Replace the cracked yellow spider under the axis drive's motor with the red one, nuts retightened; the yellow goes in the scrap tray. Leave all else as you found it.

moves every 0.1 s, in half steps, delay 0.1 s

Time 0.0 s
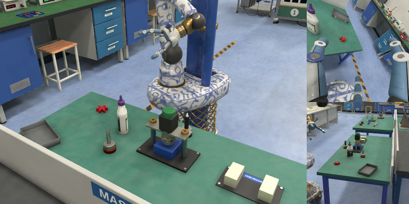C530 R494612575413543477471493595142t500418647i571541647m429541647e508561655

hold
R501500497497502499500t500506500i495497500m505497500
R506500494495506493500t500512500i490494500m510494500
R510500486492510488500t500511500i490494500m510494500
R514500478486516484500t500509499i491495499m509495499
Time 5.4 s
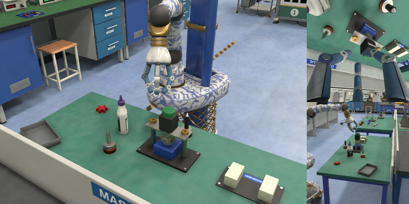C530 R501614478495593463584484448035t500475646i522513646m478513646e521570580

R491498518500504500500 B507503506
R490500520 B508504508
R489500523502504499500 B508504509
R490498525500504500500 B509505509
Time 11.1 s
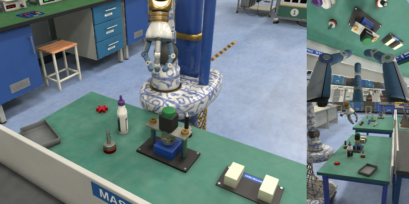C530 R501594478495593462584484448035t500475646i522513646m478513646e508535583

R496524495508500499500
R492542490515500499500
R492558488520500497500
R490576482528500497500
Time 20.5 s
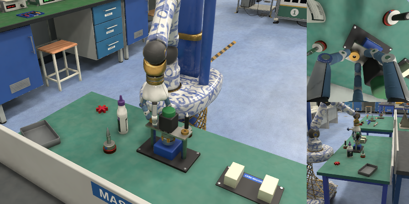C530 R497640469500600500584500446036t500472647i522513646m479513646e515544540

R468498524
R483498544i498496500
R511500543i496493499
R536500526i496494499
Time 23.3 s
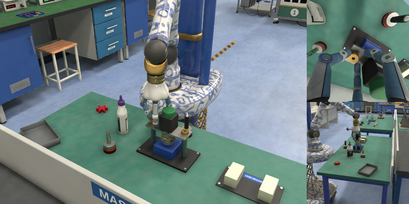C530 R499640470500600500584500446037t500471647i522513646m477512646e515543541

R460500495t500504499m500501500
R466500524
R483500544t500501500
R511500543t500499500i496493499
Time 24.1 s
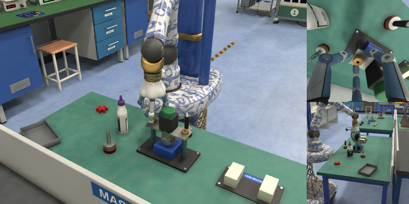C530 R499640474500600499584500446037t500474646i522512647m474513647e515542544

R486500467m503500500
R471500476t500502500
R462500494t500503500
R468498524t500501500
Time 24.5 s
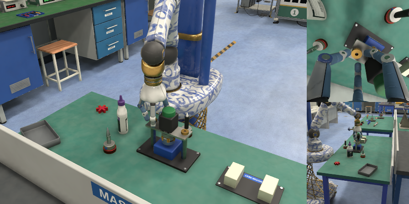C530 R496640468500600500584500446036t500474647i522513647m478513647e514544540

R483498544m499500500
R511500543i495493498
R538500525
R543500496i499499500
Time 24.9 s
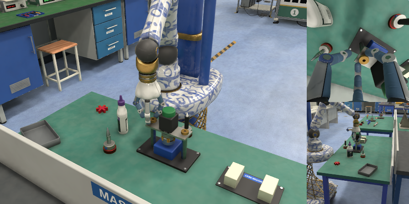C530 R495640475500600499584500446037t500474647i523513647m475512647e513541546

R531500472m507501499
R507502464i500501500m508499498
R486500467m503500499e506514468
R469500479m501500500
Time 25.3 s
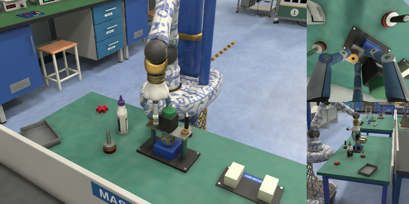C530 R499640470500600500584500446037t500472647i522513647m478513646e515543541

R462500494t500503499
R466500524
R483500542
R506500523i495492498
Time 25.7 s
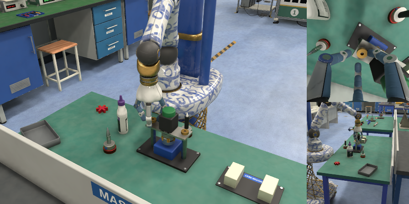C530 R493640471500600500584500446039t500475646i526518648m478513647e513542543

R528502495i496494499
R527502486i499498500
R511500494i500501500
hold
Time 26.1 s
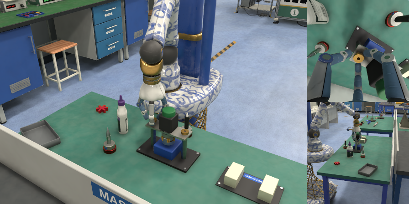C530 R497640472500600500584500446034t500475646i522512646m478513647e514542543

hold
Rt500502500i498499500m502498500
Rt500504500i496497500m504497500
Rt500504500m504497500
Rt500504500i496497500m505497500
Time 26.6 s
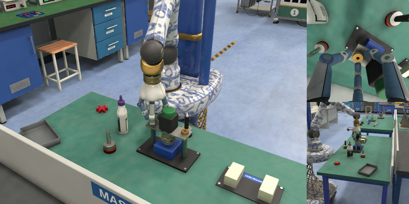C530 R497640471500600500584500446029t500477646i520511646m480511647e514542543

Rt500504500i496498500m505497500
Rt500504500i496498500m502499500
Rt500502499i497498498m504498498
Rt500505497i493496496m508496495
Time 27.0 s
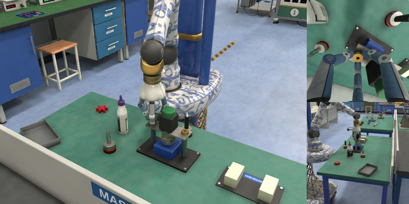C530 R496640471500600500584500446024t500480647i517510647m483510647e514542543

Rt500508496i489494494m512493493
hold
R500498500m510494495
R500488500
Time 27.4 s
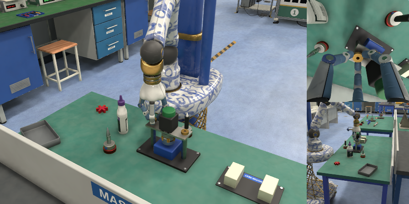C530 R497640471500600500584500446022t500481646i517510646m484509646e514542543

R499478503
R495476510
R491480522
R484500546
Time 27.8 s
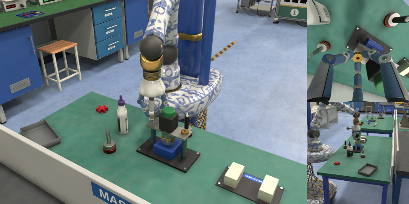C530 R496636474500600500584500446022t500481646i517510646m484509646e514541546

R477522567
R478548577
R483566578
R486580577
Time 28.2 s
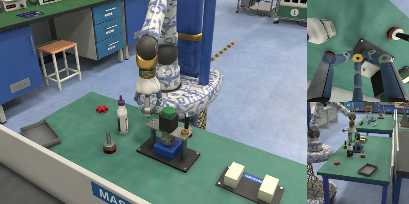C530 R491645488500600499584500446022t500481646i517510646m484509646e512538554

R489582572
R491582560
R494576549
R495560529
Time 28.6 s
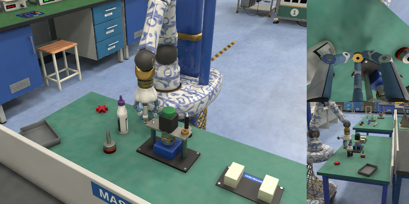C530 R490662501500600499584500446022t500481646i517510646m484509646e510539551

R498542513
R499530504
R501522502
R500512500
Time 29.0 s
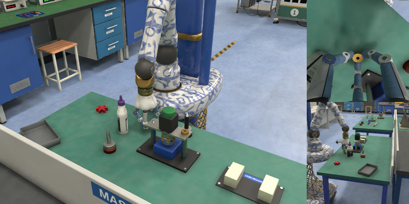C530 R489670503500600500584500446022t500481646i517510646m484509646e510541546

hold
hold
R500500500t500506497i492495496m507496497
Rt500502499i497498499m502499499
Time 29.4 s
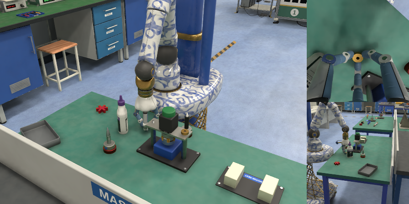C530 R489670503500600500584500446022t500481646i517510646m484509646e510541545

Rt500499500i501500500m499500500
Rt500499500i501501500m499500500
Rt500498500i502501500m499501500
Rt500497500i502501500m498501500
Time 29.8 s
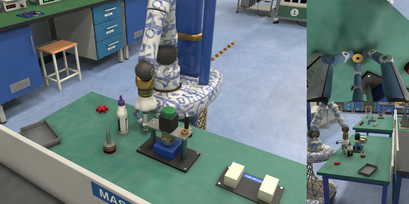C530 R489670503500600500584500446026t500479646i518510646m482510646e510541545

Rt500494500i505503500m494504500
Rt500494500i506503500m494504500
Ri505503500m495503500
hold
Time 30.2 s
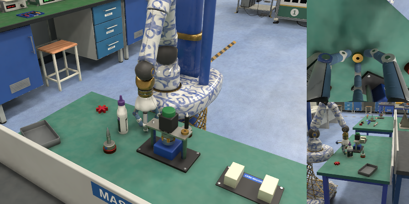C530 R489670503500600500584500446038t500472646i524513646m477513646e510541545

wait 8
R500498500
R500486500
R500470500
R501454497500502500500
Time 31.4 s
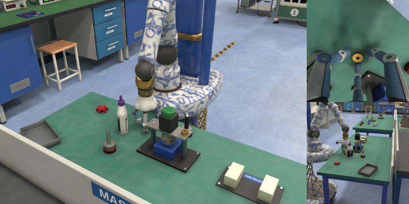C530 R489668503500600500584500446040t500472646i525514646m476514646e510540548

R504442492500504500500
R510430480500512500500
R517420469500520500500
R523416456501528502500
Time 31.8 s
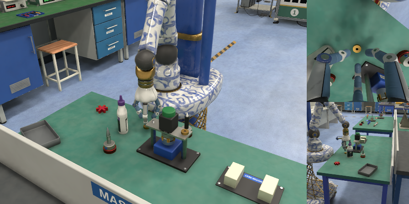C530 R491655500500600499581500441041t500472646i525514646m476514646e511537558

R528416448501534502500
R532420440500536500500
R532424440500538500500
R534428440500538500500
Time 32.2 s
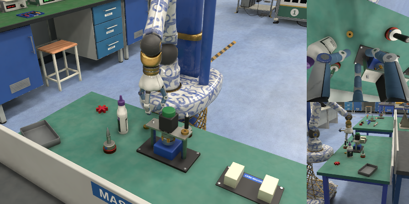C530 R496638489499600499564500423041t500472646i525514646m476514646e512537559

R537432436498538501500
R539438436497536499500e521508469
R542446437499536498500
R546458437499536498500
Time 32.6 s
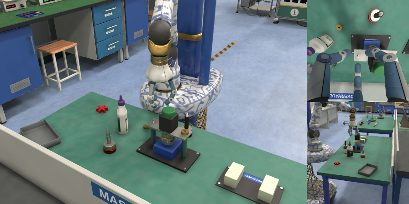C530 R504624477498600499542500409041t500472646i525514646m476514646e516538553

R548472437499538498500
R551488438500538500500
R554504437499538498500
R556524441499534498500
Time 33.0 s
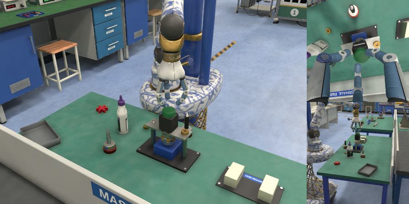C530 R514619464498600500516500401041t500472646i525514646m476514646e521543542

R551540451499530498500
R535552467499522498500
R521558480499512498500
R507552491
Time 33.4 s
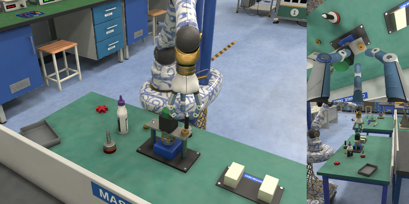C530 R523627455500600500497500400041t500472646i525514646m476514646e526549533

R502542499498502501500
R499522503
hold
hold
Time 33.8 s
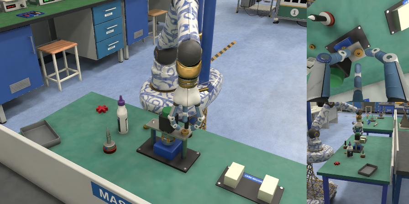C530 R524635454499600500495500400041t500472646i525514646m476514646e526549532

hold
R500502500500504500500
R500506500500510500500
R500510500500516500500
R500512500500520500500
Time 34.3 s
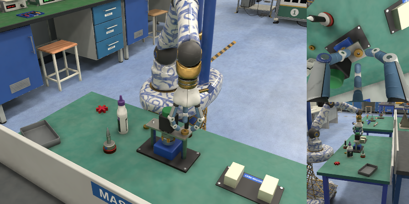C530 R524636454499600500490500400041t500472646i525514646m476514646e527550532

R499514498500520500500
R499514498500518500500
R500516500
R501518502500504500500
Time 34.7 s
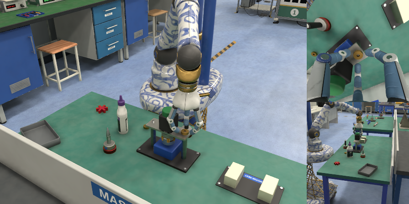C530 R524639454499600500477500403041t500472646i525514646m476514646e527551531

hold
R500504500
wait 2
Rt500504500i496498500m504498500
hold
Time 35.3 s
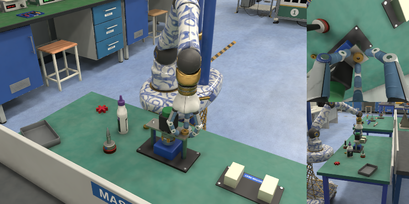C530 R524641454499600500476500403040t500472646i525514646m476514646e528551530

Rm504498500
Rt500504500i496498500m504498500
Ri496498500m504498500
Rt500504500i496498500m504497500
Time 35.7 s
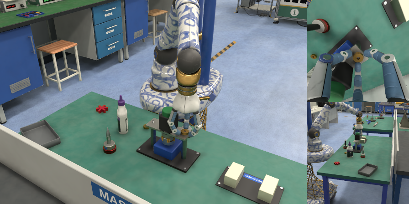C530 R524641454499600500476500403030t500477646i520512646m481512646e528551530

Rt500504500i496498500m504497500
Ri496498500m504497500
Rt500504501i501500500m500500499
Rt500505498i492495496m509495496
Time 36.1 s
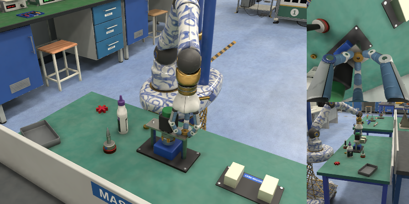C530 R524641454499600500476500403024t500481647i518510647m483510647e528551530

Rt500518490i476486484m525486484
Rt500528481i464479470m536479470
R500498500500494500500t500530479i462478467m538478466
R500498500499480498500
R500498500499468498500
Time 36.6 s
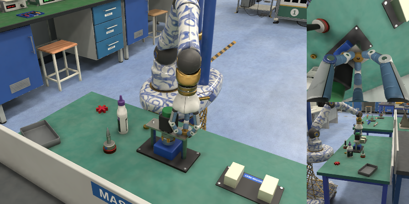C530 R524641454499600500480500402019t500484645i516509645m485509646e527551530

R500498500500464500500
R502498499500464500500t500529481
R502498499500464500500e500500500
R500498500500472500500
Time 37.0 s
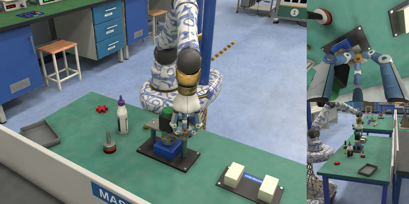C530 R524641454500600500505500400019t500484645i515509645m485508646e526551530

R500498500500486500500
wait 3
R502496499t500523486i471482478m531483477
R502494499t500508496i489493494m512494494
Rt500499500i500501500m500500501
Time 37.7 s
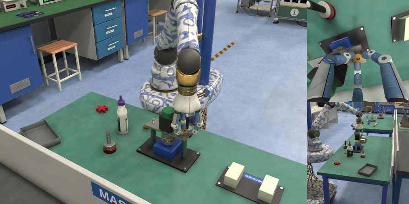C530 R524641454500600500514500401019t500483645i515509645m484508646e526551530

Rt500499500i501501500m499501500
Rt500499500i501501500m499501500
R504498499t500499500i501501500m499501499
R518500490500510500500t500496500i503502500m497502499
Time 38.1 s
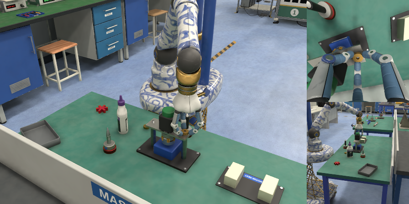C530 R524640454500600500514500401025t500480646i517511646m481510647e526551530

R527500480500520500500t500495500i504502500m496503499
R504500475500526500500t500495500
R469500483500526500500t500497500i503501501
R458500506500516500500t500499500
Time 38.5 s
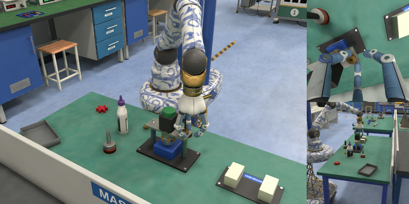C530 R526640450500600500500500400037t500471647i521512646m478512646e527553527

R467500526m500500501
R492500537t500505499
R512498536t500503500
R529500522
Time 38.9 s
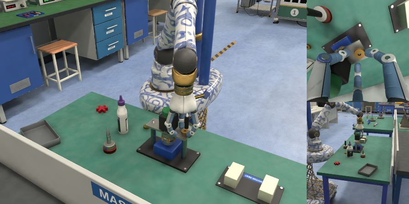C530 R522640455500600499495499400039t500473647i523517648m477513647e526549532

R538500506i498495499
R530500477i499498499
R517500458m504500499
R490502459m508500498
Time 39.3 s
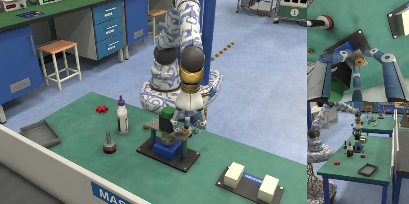C530 R527640454499600500495500400039t500474647i522512647m470512648e528552529

R464500476m508500498
R457498504m502500499
R466500524t500506498
R491500535t500507498m499500500
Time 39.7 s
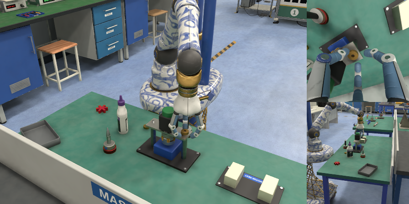C530 R522640451500600500495500400036t500471648i522512646m479513646e525551529

R514498535t500502499
R531498523
R538498506t500499500
R533500478
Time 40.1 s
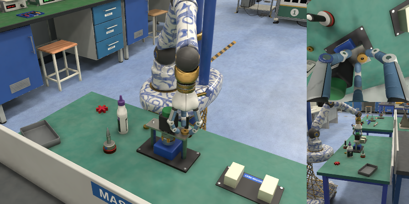C530 R525640457500600500495500400036t500475646i523513647m477513646e527549533

R517502458m504500500e516528467
R489502457m508500499
R464500474m508500499
R457498504m502500499
